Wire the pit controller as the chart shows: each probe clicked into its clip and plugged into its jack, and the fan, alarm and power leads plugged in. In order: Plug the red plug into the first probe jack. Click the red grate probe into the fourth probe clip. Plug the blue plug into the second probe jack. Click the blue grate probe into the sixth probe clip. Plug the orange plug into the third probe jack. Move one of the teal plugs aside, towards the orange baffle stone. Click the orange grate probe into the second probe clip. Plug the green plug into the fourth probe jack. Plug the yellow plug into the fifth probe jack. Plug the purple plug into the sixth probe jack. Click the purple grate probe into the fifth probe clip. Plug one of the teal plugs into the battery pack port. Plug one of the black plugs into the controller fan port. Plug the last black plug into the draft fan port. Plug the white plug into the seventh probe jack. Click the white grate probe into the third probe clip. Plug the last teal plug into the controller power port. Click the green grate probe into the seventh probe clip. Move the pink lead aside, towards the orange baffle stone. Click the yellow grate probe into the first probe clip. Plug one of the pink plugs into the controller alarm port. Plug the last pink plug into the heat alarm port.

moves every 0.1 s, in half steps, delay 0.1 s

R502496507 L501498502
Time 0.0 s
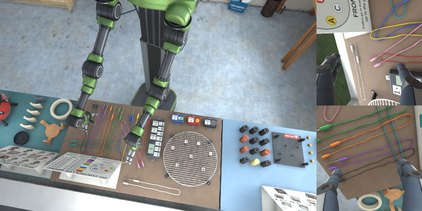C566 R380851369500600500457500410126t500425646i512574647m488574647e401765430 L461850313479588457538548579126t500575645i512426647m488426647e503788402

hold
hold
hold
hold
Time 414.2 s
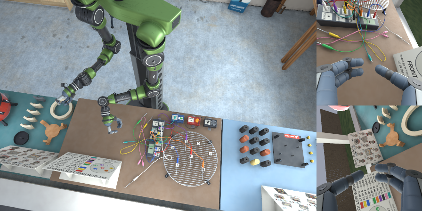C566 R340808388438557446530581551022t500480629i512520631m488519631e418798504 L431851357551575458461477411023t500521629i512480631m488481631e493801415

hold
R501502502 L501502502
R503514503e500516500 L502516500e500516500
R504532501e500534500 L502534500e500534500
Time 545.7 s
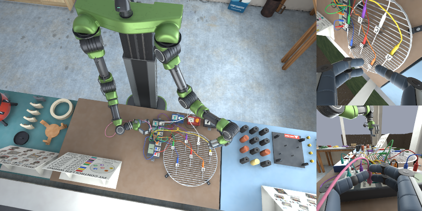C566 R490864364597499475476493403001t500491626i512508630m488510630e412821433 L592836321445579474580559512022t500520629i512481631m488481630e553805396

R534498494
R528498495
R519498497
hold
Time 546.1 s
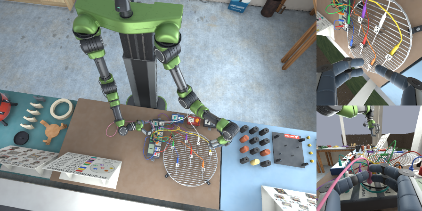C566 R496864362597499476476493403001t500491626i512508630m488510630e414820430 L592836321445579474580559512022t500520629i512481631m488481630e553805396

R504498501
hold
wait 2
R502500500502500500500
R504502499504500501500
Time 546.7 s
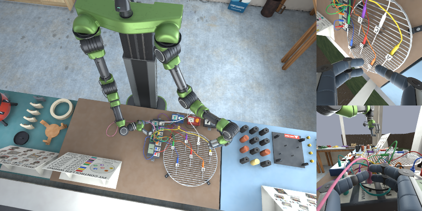C566 R497864362597499476476493403001t500491626i512508630m488510630e415820430 L592836321445579474580559512022t500520629i512481631m488481630e553805396

R507506498506500501500
R507510496506500501500
R505514497506500501500
R502516499
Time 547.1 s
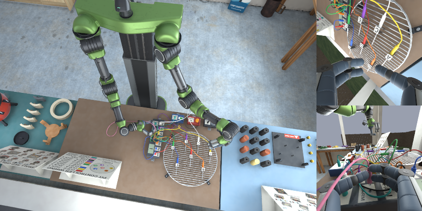C566 R498865361597501476476495403001t500491626i512508630m488510630e415819428 L592836321445579474580559512022t500520629i512481631m488481630e553805396

R500512502
R498508501
R493504504
R488502507
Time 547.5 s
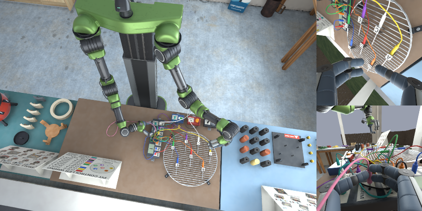C566 R498868361597502476476497403001t500491626i512508630m488510630e416819426 L592836321445579474580559512022t500520629i512481631m488481630e553805396

R483500510
R479500511
R477498511
R477498511
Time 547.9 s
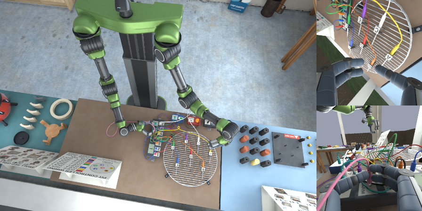C566 R496868362597502476476497403001t500491626i512508630m488510630e415819427 L592836321445579474580559512022t500520629i512481631m488481630e553805396

R479498511
R483496510
R495492505
R506490501
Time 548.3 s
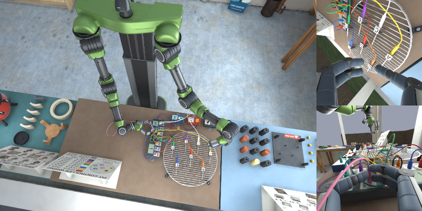C566 R493868363597502476476497403001t500491626i512508630m488510630e414820430 L592836321445579474580559512022t500520629i512481631m488481630e553805396

R513492497
R516494494
R516494494
R512496495
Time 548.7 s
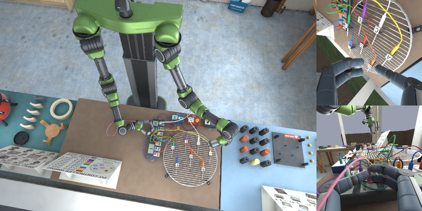C566 R495867363597502476476497403001t500491626i512508630m488510630e414820430 L592836321445579474580559512022t500520629i512481631m488481630e553805396

R507496498
hold
hold
hold
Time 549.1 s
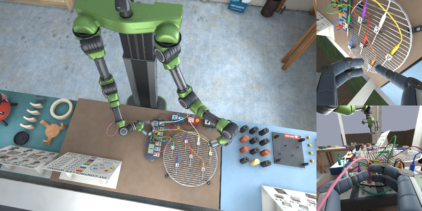C566 R496866362597502476476497403001t500491626i512508630m488510630e415819428 L592836321445579474580559512022t500520629i512481631m488481630e553805396

R493500502499498498500
R488502505
R488506505
R493508504500498500500
hold
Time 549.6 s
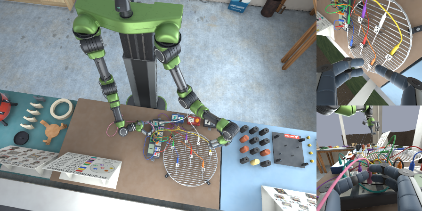C566 R495867362597501477477496403001t500491626i512508630m488510630e415819428 L592836321445579474580559512022t500520629i512481631m488481630e553805396

R500502500
R504502499
R509500498
R513498497
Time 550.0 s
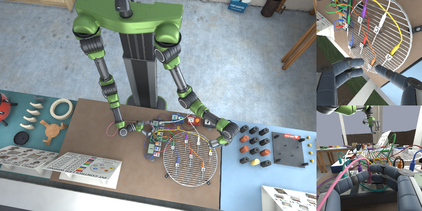C566 R496868362597501477477496403001t500491626i512508630m488510630e415819427 L592836321445579474580559512022t500520629i512481631m488481630e553805396

R517498498
R519498499
R519498499
R515498498
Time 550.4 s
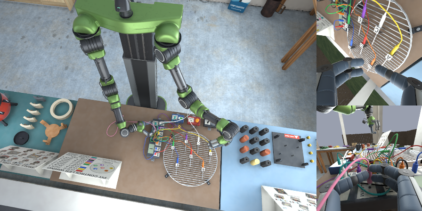C566 R498868361597501477477496403001t500491626i512508630m488510630e416818425 L592836321445579474580559512022t500520629i512481631m488481630e553805396

R511498499
R506498500
hold
R497500503
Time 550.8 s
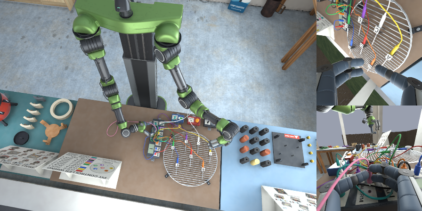C566 R500868361597501477477496403001t500491626i512508630m488510630e417818424 L592836321445579474580559512022t500520629i512481631m488481630e553805396

R493500504
R486498507
R482496508
R479494509
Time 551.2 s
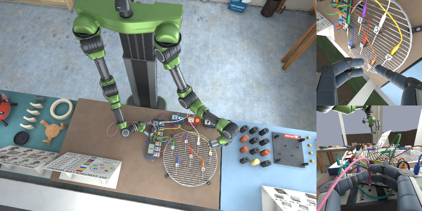C566 R499868361597501477477496403001t500491626i512508630m488510630e417818424 L592836321445579474580559512022t500520629i512481631m488481630e553805396

R482492508
R486494507
hold
hold
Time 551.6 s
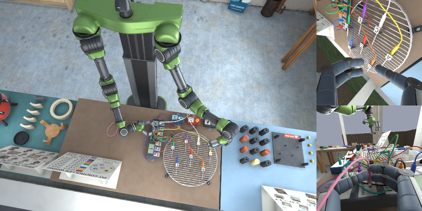C566 R496867362597501477477496403001t500491626i512508630m488510630e415819427 L592836321445579474580559512022t500520629i512481631m488481630e553805396

hold
R500500502499498498500
R498502501
R498504501499496498500
R500504502499494498500
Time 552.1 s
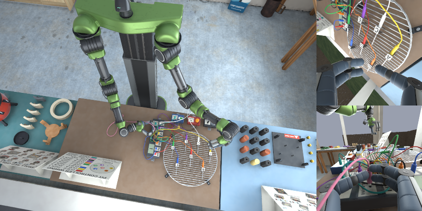C566 R496867362597500478478496403001t500491626i512508630m488510630e416819426 L592836321445579474580559512022t500520629i512481631m488481630e553805396

R501502502499492498500
R503500503500490500500
R506500501500490500500
R508500502500490500500
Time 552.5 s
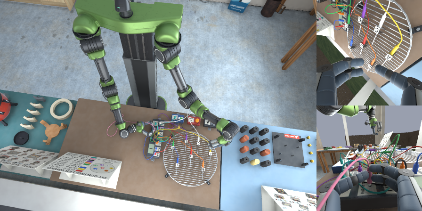C566 R497868362598499481481496402001t500491626i512508630m488510630e417817422 L592836321445579474580559512022t500520629i512481631m488481630e553805396

R512498501500492500500
R514498503500492500500
R516498502
R515498504
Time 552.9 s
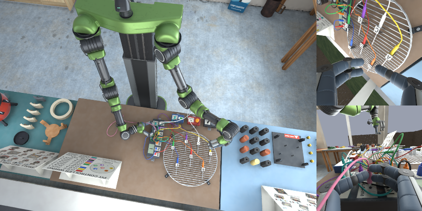C566 R498868362599499486486496401001t500491626i512508630m488510630e419815418 L592836321445579474580559512022t500520629i512481631m488481630e553805396

R514498503
R512498503
R508498502
hold
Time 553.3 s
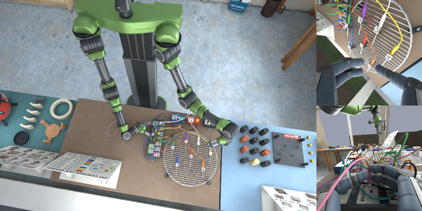C566 R501868362599499487487496401001t500491626i512508630m488510630e420814416 L592836321445579474580559512022t500520629i512481631m488481630e553805396

R497498503500502500500
R489496503500504500500
R481496501500508500500
R477494502500510500500
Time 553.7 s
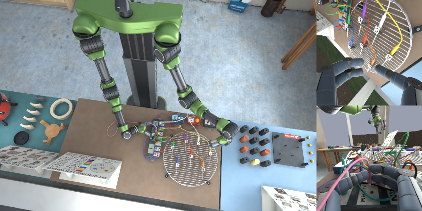C566 R501868362599499486486496401001t500491626i512508630m488510630e420815417 L592836321445579474580559512022t500520629i512481631m488481630e553805396

R475494502500514500500
R475492502500514500500
hold
R489496503499506498500
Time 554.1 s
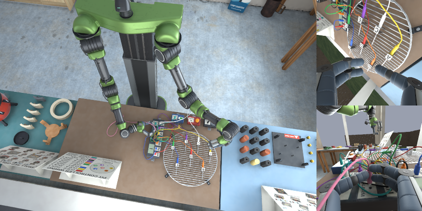C566 R497867362598500480480496402001t500491626i512508630m488510630e416818424 L592836321445579474580559512022t500520629i512481631m488481630e553805396

hold
hold
hold
hold
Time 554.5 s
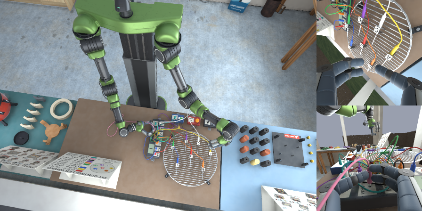C566 R496867362597499477477496403001t500491626i512508630m488510630e415819426 L592836321445579474580559512022t500520629i512481631m488481630e553805396

R499498504501502502500
R501498504501504502500
R501502504
hold
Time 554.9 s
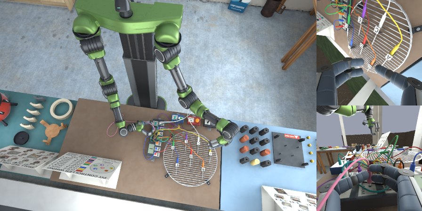C566 R496867362597500476476496403001t500491626i512508630m488510630e415819427 L592836321445579474580559512022t500520629i512481631m488481630e553805396

R500504502
R500504502
R500504502
R500504502
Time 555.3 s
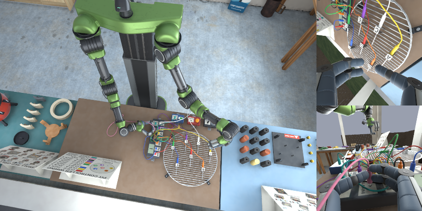C566 R496868362597500476476496403001t500491626i512508630m488510630e415819427 L592836321445579474580559512022t500520629i512481631m488481630e553805396

R500504502
R500504502
R497504503
hold
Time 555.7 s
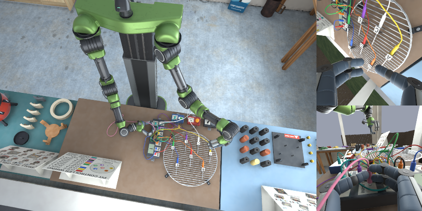C566 R497868362597500476476496403001t500491626i512508630m488510630e416819426 L592836321445579474580559512022t500520629i512481631m488481630e553805396

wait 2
R497504503
R497506503502500500500
R497508503
R497510505
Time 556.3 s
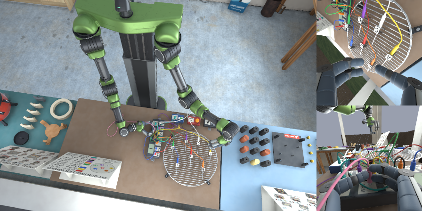C566 R496869362597500476476496403001t500491626i512508630m488510630e416819426 L592836321445579474580559512022t500520629i512481631m488481630e553805396

R497512505
R497514505
R497514505
R496516507
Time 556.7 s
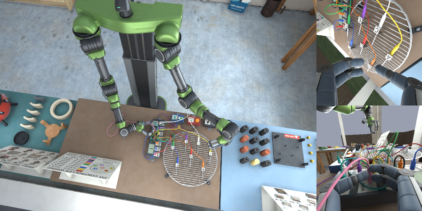C566 R496869362597500476476496403001t500491626i512508630m488510630e416818425 L592836321445579474580559512022t500520629i512481631m488481630e553805396

R496518507
R498518508
hold
hold
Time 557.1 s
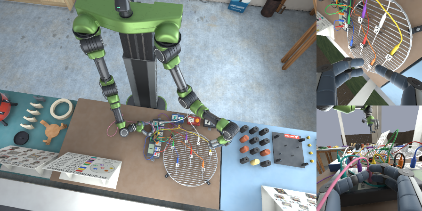C566 R496871362597500476476496403001t500491626i512508631m488511631e416818424 L592836321445579474580559512022t500520629i512481631m488481630e553805396

hold
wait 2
R499504506t500508496i500493495m500491495
R499500504t500501499i500500497m500498497
R499498504t500492502i500508499m500506499
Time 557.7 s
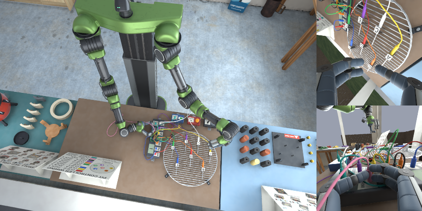C566 R496871362597500476476496403001t500491626i512508631m488511631e416818424 L592836321445579474580559512022t500520629i512481631m488481630e553805396

Rt500489503i500511500m500508500
Rt500488504i500511501m500509501
Rt500494502m500508501
R498498501i500502500m500506501
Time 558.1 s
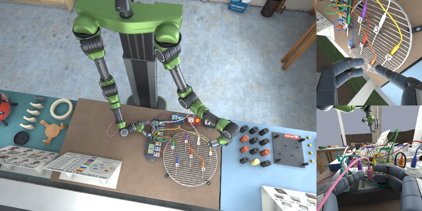C566 R496871362597501476476497403020t500480629i512519630m488517630e416818425 L592836321445579474580559512022t500520629i512481631m488481630e553805396

Rm500505501
hold
hold
Rm500501500
R484496506 L500486500492502498500
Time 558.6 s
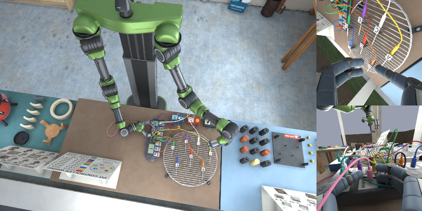C566 R496871362597500476476497403024t500479629i512520630m488522631e416818425 L592836321445579474580559512022t500520629i512481631m488481630e553805396

R460492512m500500501 L503462497481504495500
R436468517500502500500m500499501 L506428491467508492500
R423428517501502502500m500498500 L509390488452512488500
R406418511507510512500 L511362488444516486500
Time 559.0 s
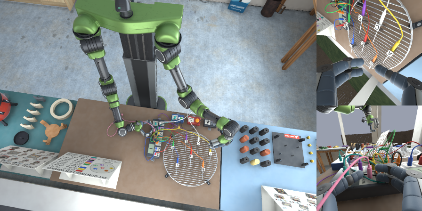C566 R492870363597501475475497403024t500479629i512520630m488522631e414820429 L593831320446578468581558506022t500520629i512481631m488481630e553806397

R378442500516520527500m500498499 L510348492442516485500
R352476489525532539500 L509344496444516486500
R335496482534540546500 L506344500449514489500
R329506481539548549500 L505344503453514490500
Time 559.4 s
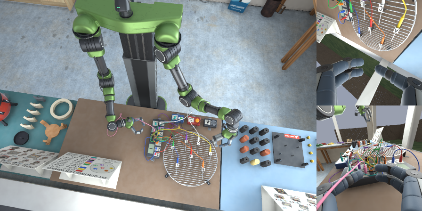C566 R474860363593514467467500406023t500479629i512520630m488520631e407823445 L595809317449570450585549482022t500520629i512481631m488481630e555806400

R327508482541552550500 L504348507458512493500
R328508485543556548500 L502366509466512495500
R332508486544558546500 L502396509475508500500
R352506489540554539500 L500432506485506500500
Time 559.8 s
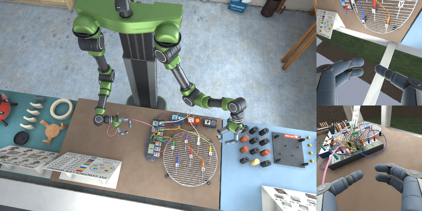C566 R449862359577543453446506416023t500479629i512520630m488519630e407823456 L596787317449560439586539467022t500520629i512481631m488481630e561803399

R385506491532542529500
R423504495522530520500 L499484504
hold
hold
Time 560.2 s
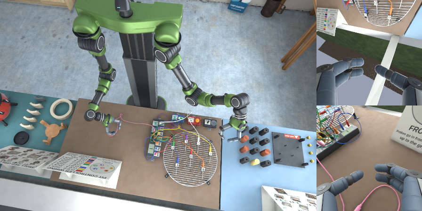C566 R425864357551568447423508437023t500479629i512520630m488519630e408823458 L596776318447555436585536461022t500520629i512481631m488481630e564800399

hold
hold
hold
hold
B496505500
